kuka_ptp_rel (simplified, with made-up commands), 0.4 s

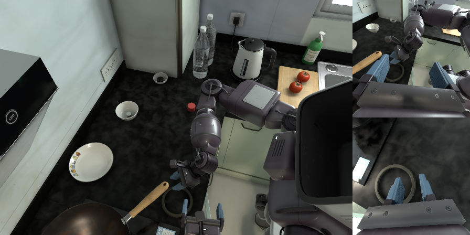R joints 124 52 -80 127 36 -76 -99, 679 45 60, 61 35 -71, 50 -87 0, 37. L joints 30 89 40 142 -49 39 -33, 549 182 263, 20 -93 -30, -98 -19 -7, 94. Torso joints 18. Camera 538 435 1050, 19 -57 -80, -96 -29 -2

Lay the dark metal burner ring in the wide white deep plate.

R: PTP_REL {A1 -1.65, A2 -0.44, A3 -2.07, A4 -3.63, A5 -2.16, A6 6.07, A7 -3.26}
L: PTP_REL {A1 -0.03, A2 -0.09, A3 0.12, A4 0.03, A5 -0.02, A6 0.08, A7 0.05}
